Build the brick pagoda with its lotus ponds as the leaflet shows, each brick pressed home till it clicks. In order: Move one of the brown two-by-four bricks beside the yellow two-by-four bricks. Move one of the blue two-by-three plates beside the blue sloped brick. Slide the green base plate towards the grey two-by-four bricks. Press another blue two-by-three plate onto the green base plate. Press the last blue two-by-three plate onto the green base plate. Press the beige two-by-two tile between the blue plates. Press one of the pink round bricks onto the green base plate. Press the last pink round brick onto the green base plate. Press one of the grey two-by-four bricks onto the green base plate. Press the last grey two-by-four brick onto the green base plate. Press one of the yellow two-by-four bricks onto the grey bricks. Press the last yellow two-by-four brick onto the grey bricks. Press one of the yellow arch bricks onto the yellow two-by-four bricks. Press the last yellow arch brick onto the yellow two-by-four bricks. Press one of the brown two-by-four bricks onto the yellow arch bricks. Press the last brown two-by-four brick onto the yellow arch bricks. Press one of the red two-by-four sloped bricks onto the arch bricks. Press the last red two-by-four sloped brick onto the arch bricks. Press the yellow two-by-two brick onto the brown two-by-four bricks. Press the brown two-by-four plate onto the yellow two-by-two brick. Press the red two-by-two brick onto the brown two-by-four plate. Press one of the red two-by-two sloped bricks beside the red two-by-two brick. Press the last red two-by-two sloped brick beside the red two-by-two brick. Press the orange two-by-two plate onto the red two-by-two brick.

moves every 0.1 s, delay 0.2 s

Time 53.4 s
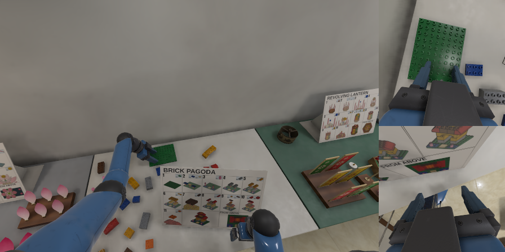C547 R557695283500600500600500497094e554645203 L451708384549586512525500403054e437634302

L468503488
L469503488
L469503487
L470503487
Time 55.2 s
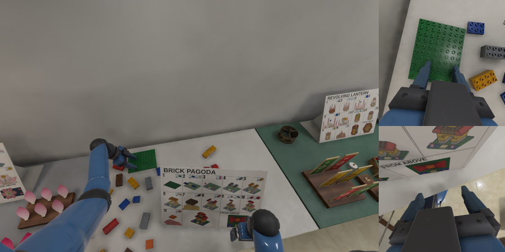C547 R557695283500600500600500497094e554645203 L425706375548587512525500403054e426636296

L519482494487478504500
L524491493485472506500
L526497492485469507500
L526499492485468506500
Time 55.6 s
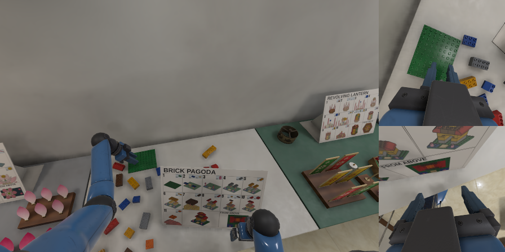C547 R557695283500600500600500497094e554645203 L430697373542590511545490411028e432641291

L525499493487467506500
L525500492488467507500
L526501492489467508500
L526502492491466508500
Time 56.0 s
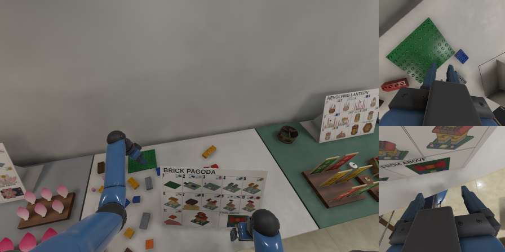C547 R557695283500600500600500497094e554645203 L441696370527596508582481446028e440644287

L525503492492466508500
L524505492493467509500
L522510493495470508500
L518514495497475506500
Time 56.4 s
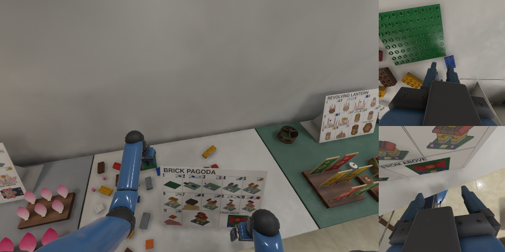C547 R557695283500600500600500497094e554645203 L452697366511599503599489497028e447646284

L511513497499484504500
L505511499500493502500
L501507499
hold
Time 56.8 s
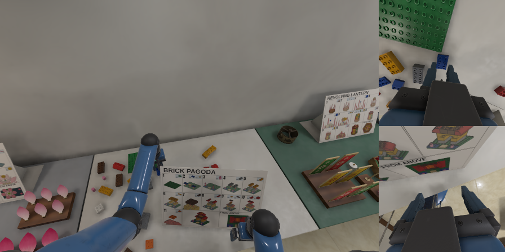C547 R557695283500600500600500497094e554645203 L460702364500600500594500533028e452646284

hold
hold
hold
L500507500
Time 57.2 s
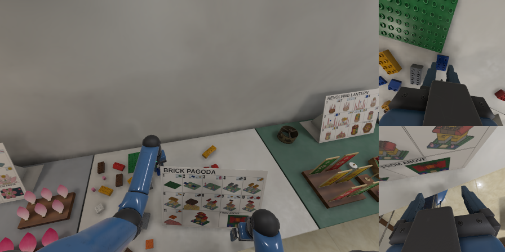C547 R557695283500600500600500497094e554645203 L460704363500600500594500535028e452646284

L500513499
L500514499
L500512500
L500507500
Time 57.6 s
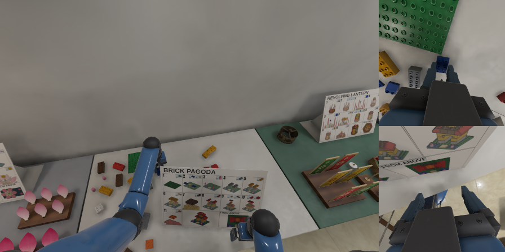C547 R557695283500600500600500497094e554645203 L460708363500600500594500534028e452646284

hold
hold
hold
L500501500499500500472
hold
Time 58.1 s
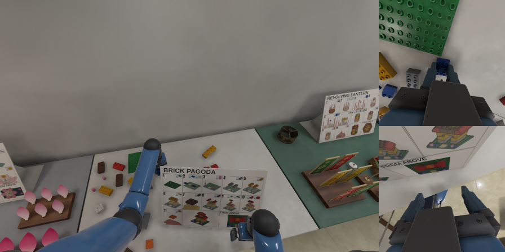C547 R557695283500600500600500497094e554645203 L460710364500600501594500534028e452646284

hold
hold
hold
hold
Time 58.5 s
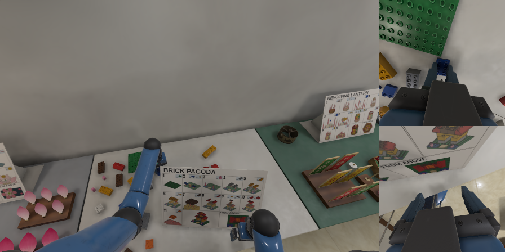C547 R557695283500600500600500497094e554645203 L460710364500600500594500534024e452646284

L500497499500499500500
L499490500500497500500
L497484502500490500500
L494482505500479500500
L492485507500469500500
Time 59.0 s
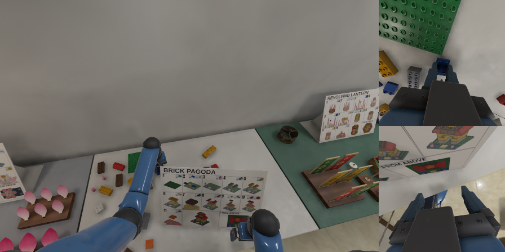C547 R557695283500600500600500497094e554645203 L460707363500600500592500538024e452646284

L491491508500463500500
L490496509500460500500
L489498509500459500500
L490499508500460500500
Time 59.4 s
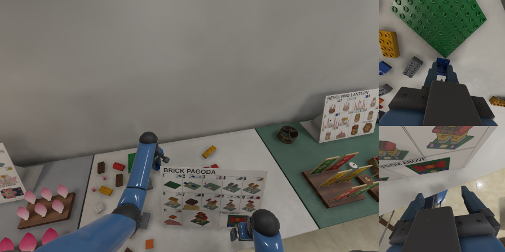C547 R557695283500600500600500497094e554645203 L456702367500600500563500578024e451645287

L490499508500461500500
L491500508501464500500
L492501507500470500500
L494502505500478500500
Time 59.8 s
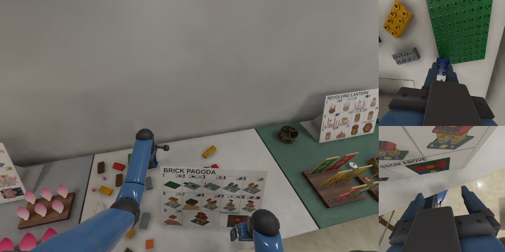C547 R557695283500600500600500497094e554645203 L452701371500600500507500600024e449643290

L497503503500486500500
L498503501500492500500
hold
hold
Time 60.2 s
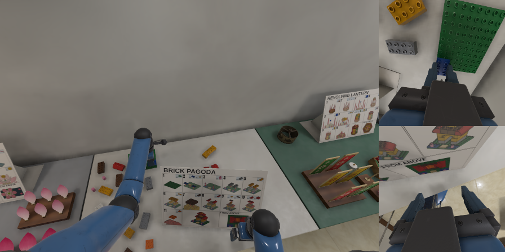C547 R557695283500600500600500497094e554645203 L450703372500600500477500597024e448642293

hold
L500507499
L500513499500501500500
L500511499
L500508500501501500500
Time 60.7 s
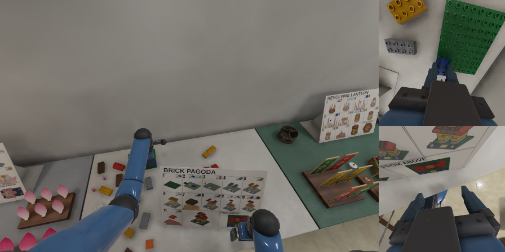C547 R557695283500600500600500497094e554645203 L449704372500600500476500597024e448641293

L500511500
L500515499
L500516499
L500512499
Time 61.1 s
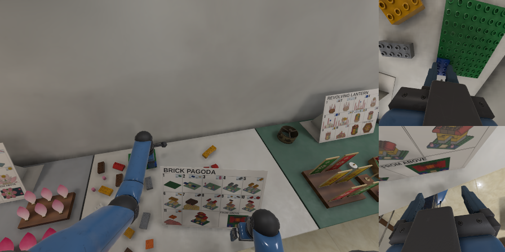C547 R557695283500600500600500497094e554645204 L449708373500600501477499597024e448641293

L500507499
L500501499
L500499499499500500500
hold
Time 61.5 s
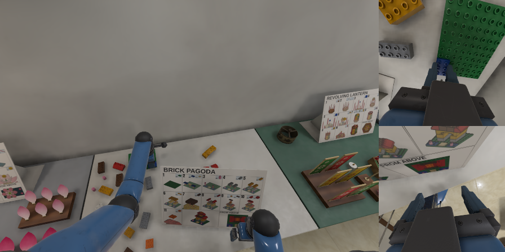C547 R557695283500600500600500497094e554645204 L449708373500600501477499597024e448641294

hold
hold
hold
hold
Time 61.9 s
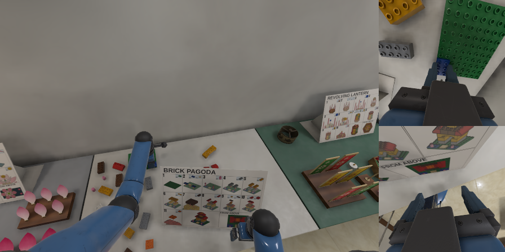C547 R557694283500600500600500497094e554645203 L449708372500600500477500597024e448642293

L500500500500500500510
L500500500500500500504
hold
hold
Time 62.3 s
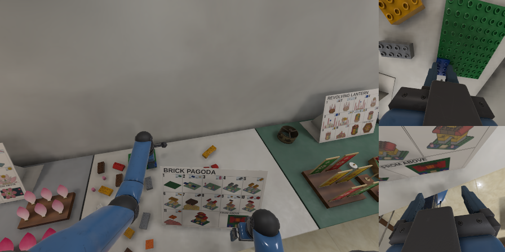C547 R557695283500600500600500497094e554645203 L450708372500600500477500597024e448642292

L500496499
L499490498
L494488491500496500500
L487489478500491500500
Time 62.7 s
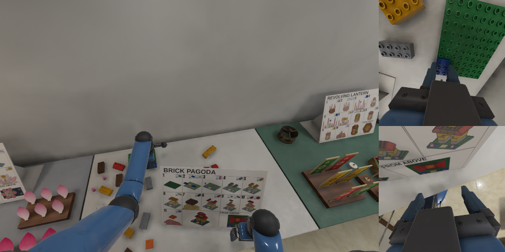C547 R557695283500600500600500497094e554645203 L449707372500600500477500597028e448642292

L480493464500487500500
L474497454500483500500
L470499449500480500500
L470499449499480500500
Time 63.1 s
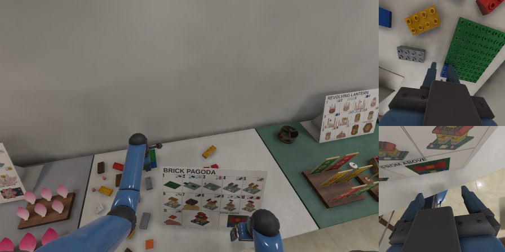C547 R557695283500600500600500497094e554645203 L444703363500600500466500594028e446647283

L471499449499480500500
L471500450499480500500
L474500455499482500500
L478501463500486501500
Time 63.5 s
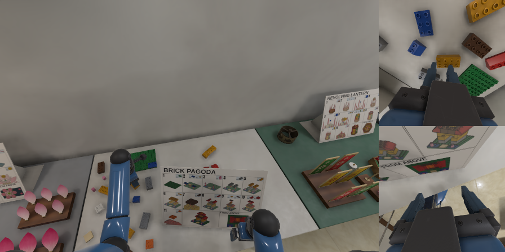C547 R557695283500600500600500497094e554645203 L431702341500600501439500579028e445653262

L484503473500490501500
L491505485499494500500
L496504493499497500500
hold
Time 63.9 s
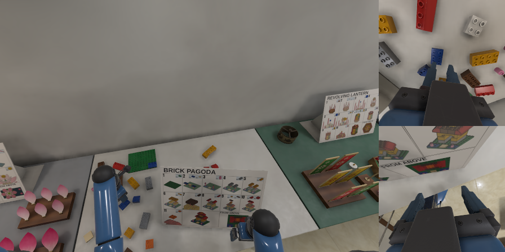C547 R557695283500600500600500497094e554645203 L421703324500600501423500564028e447655249

hold
L500500500
hold
L503502497
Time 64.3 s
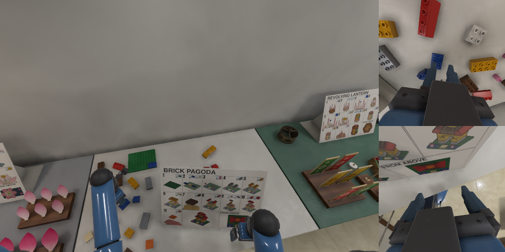C547 R557695283500600500600500497094e554645203 L420704322500600500421500562028e447655248

L508505493500499500500
L509507493
L505508496
L501509499
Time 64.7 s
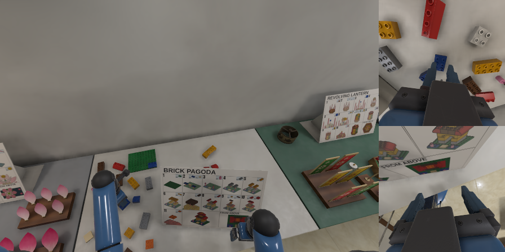C547 R557695283500600500600500497094e554645203 L422705320500600500421500561028e448655246

L500511500
L500509500
L500504500
hold
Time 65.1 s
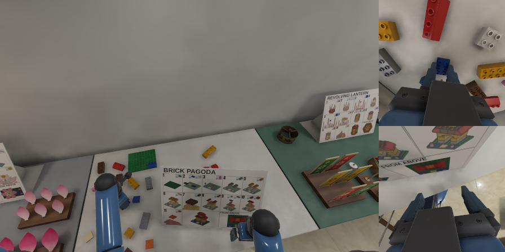C547 R557695283500600500600500497094e554645203 L423710320500600500421500561028e448655244

hold
hold
L500502500500500500472
hold
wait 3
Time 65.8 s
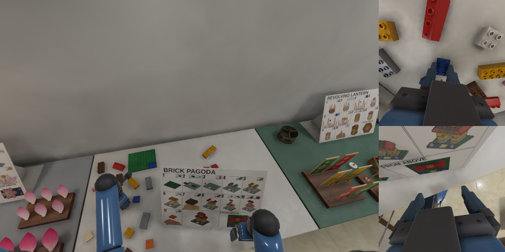C547 R557695283500600500600500497094e554645203 L423710320500600500421500561028e448655244

hold
L500498500
L500491502
L499483512500505500500
L499479528500512500500
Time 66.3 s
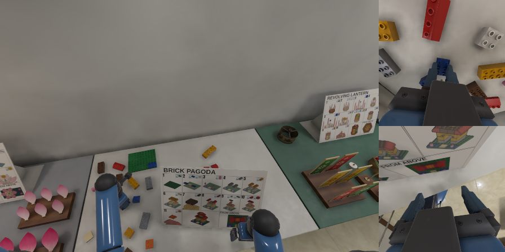C547 R557695283500600500600500497094e554645203 L423710320500600500421500561024e448655244

L499484543500519500500
L499492554500523500500
L499497558500524500500
L499498558501524500500
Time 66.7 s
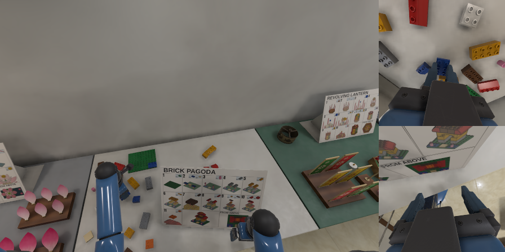C547 R557695283500600500600500497094e554645203 L423702332500600500432500574024e445654256

L499498552501523500500
L499499543501519500500
L499501531501513500500
L499503518500508500500
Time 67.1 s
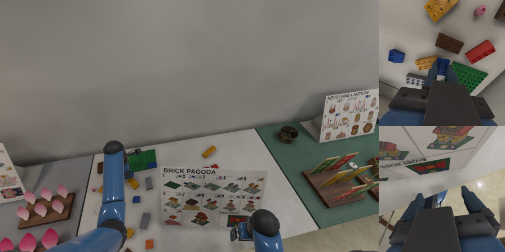C547 R557695283500600500600500497094e554645203 L422701356500600500463500593024e440648278

L500504508500504500500
hold
hold
hold
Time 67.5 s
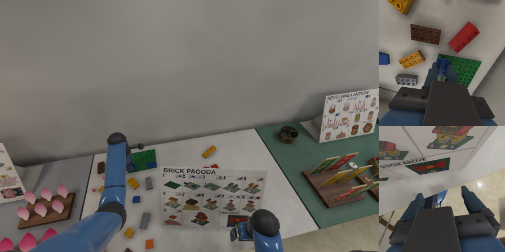C547 R557695283500600500600500497094e554645203 L422703365500600499477501597024e439644287

hold
L500507501
L500513501
L500511500
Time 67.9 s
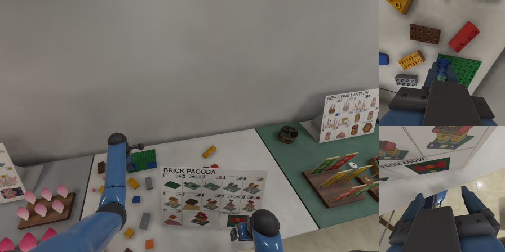C547 R557695283500600500600500497094e554645203 L422703366500600500477500597024e439644288

L500508500
L500511500
L500515500
L500516499
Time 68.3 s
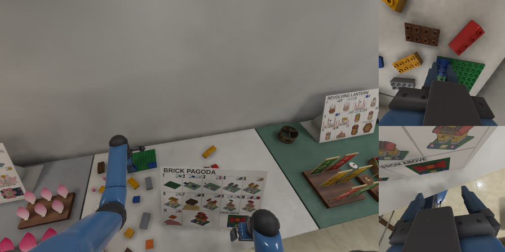C547 R557695283500600500600500497094e554645203 L422707366500600500477500597024e439644288

L500512499
L500506499
L500501499
L500499499
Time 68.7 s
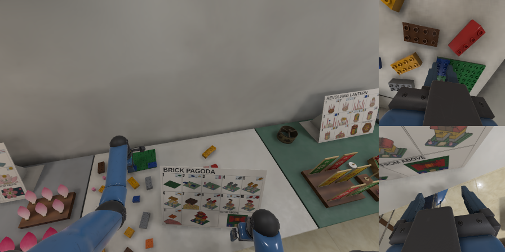C547 R557695283500600501600500497094e553645204 L422708367500600500477500597024e438643290

hold
hold
hold
hold
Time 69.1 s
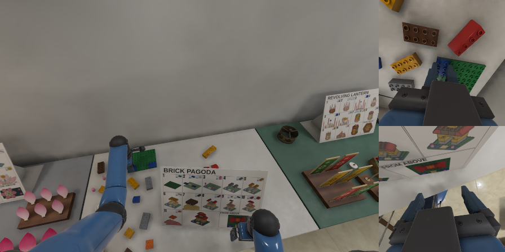C547 R557694283500600500600500497094e554645203 L422708366500600500477500597024e439644288

hold
L500499500500500500515
hold
hold
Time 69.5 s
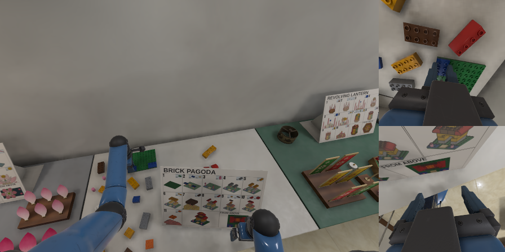C547 R557695283500600500600500497094e554645203 L422708366500600500477500597024e439644288

L500500500
hold
hold
L500496499
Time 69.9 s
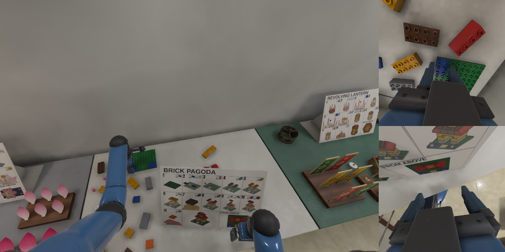C547 R557695283500600500600500497094e554645203 L422708366500600500477500597039e439644288

L499489497500499500500
L495487486501497500500
L488490467500494500500
L482495451500491500500
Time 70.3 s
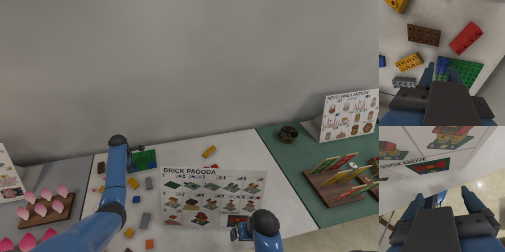C547 R557695283500600500600500497094e554645203 L422705365500600500476500597039e439644287

L478499442500489500500
L477501438500489500500
L477501437499489500500
L477500436499488500500
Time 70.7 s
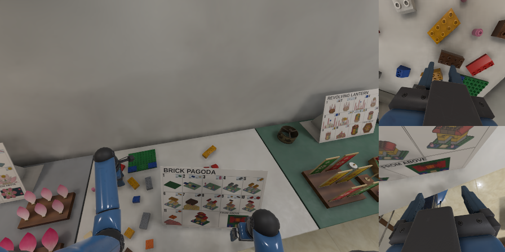C547 R557695283500600500600500497094e554645203 L413703343500600501462499593039e440651270

L477500436499488500500
L477501437499488500500
L476501437499489500500
L478501442499490501500
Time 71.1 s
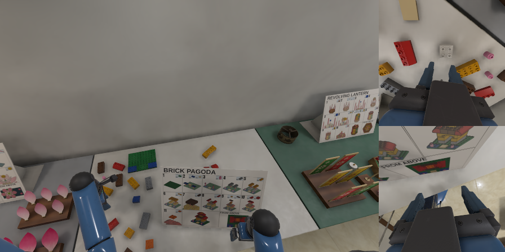C547 R557695283500600500600500497094e554645203 L403703315501600501447500585039e445655250

L482502450499491501500
L487503463500493500500
L492505478500496500500
L495505489499498501500
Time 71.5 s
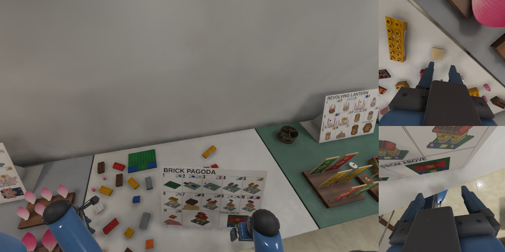C547 R557695283500600500600500497094e554645203 L394703292500600501435500576039e453655240

hold
L499501499
hold
hold
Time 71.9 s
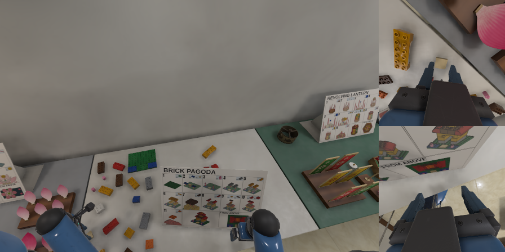C547 R557695283500600500600500497094e554645203 L393705287500600500433500574039e456654239

L501507499
L502514498500501500500
L502513498
L500509500
hold
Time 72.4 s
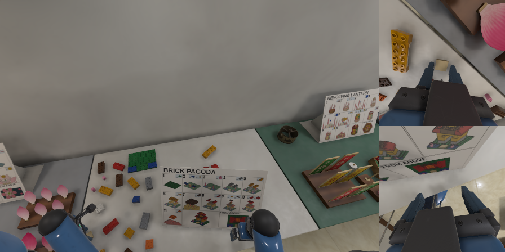C547 R557695283500600500600500497094e554645203 L393708287500600500433500574039e457654238

L500501500
hold
hold
L500499500500500500461
hold
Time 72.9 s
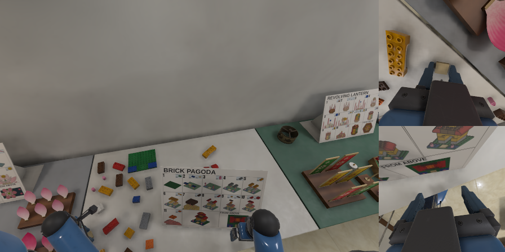C547 R557695283500600500600500497094e554645203 L393711287500600500433500574039e457654238

hold
hold
L500499500
L500492501
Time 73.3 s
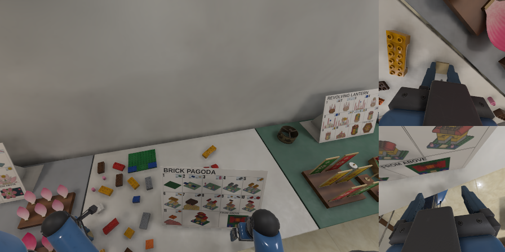C547 R557695283500600500600500497094e554645203 L393710287500600500433500574031e457654238

L503484506500501500500
L510481521500504500500
L519482536500507499500
L525489547500508499500
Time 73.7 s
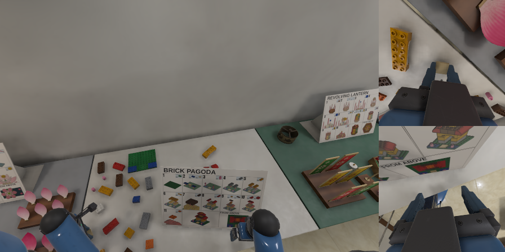C547 R557695283500600500600500497094e554645203 L394706289500600500434500575031e456654238

L527496554500509500500
L529499557500510500500
L530500557501510499500
L530500557501510499500
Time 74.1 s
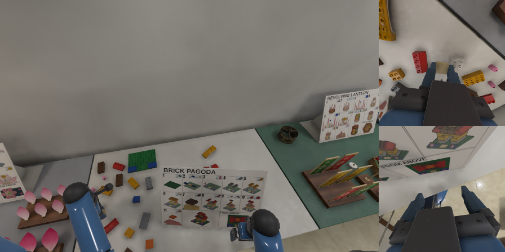C547 R557695283500600500600500497094e554645203 L405702310499600499445500583031e449655243

L529500557501510499500
L529500557501510499500
L529499557500510500500
L528499556500509500500
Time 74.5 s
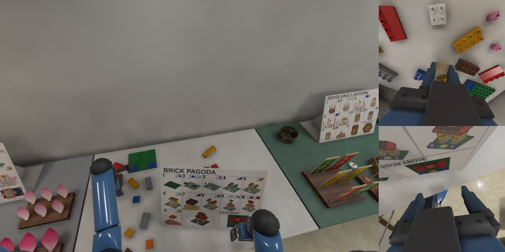C547 R557695283500600500600500497094e554645203 L418702335500600500458500591031e443654258

L527500554501509499500
L524500547501508499500
L519500538501507500500
L512503525501505500500
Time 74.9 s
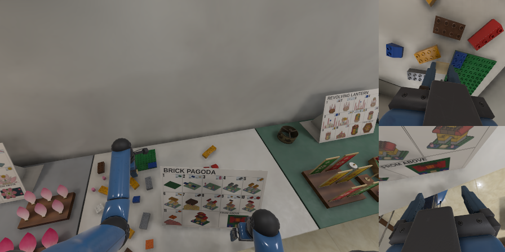C547 R557695283500600500600500497094e554645203 L431702359500600499471501596031e442648278

L506505513
L503504505
hold
hold
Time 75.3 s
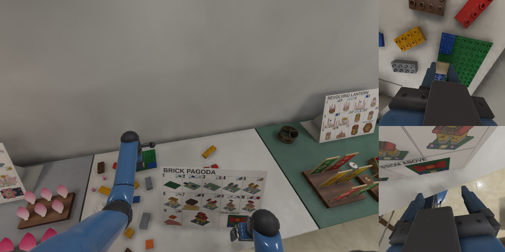C547 R557695283500600500600500497094e554645203 L436703369500600500477500597031e443644289

hold
L499507500
L499513500
L499512500
L499507500
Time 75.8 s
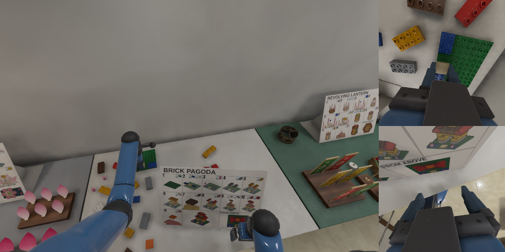C547 R557695283500600500600500497094e554645203 L436705369500600500477500597031e443643289

L500503500
hold
hold
L500501500500500500510
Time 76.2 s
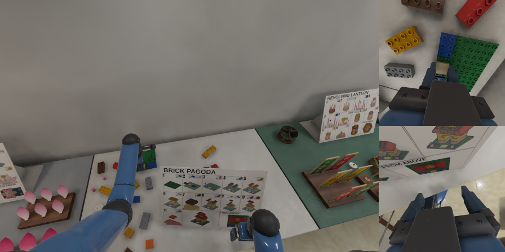C547 R557695283500600500600500497094e554645203 L436708369500600500477500597031e443643290

L500501500500500500505
hold
hold
hold
L500496500
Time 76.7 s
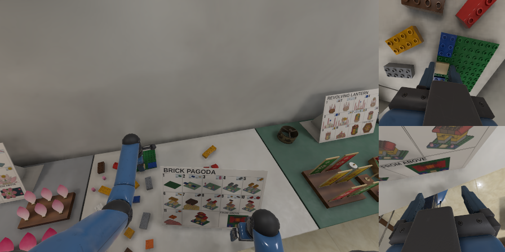C547 R557695283500600500600500497094e554645203 L436708369500600500477500597041e443643290

L500492498
L502494489
L505499481
L504503486
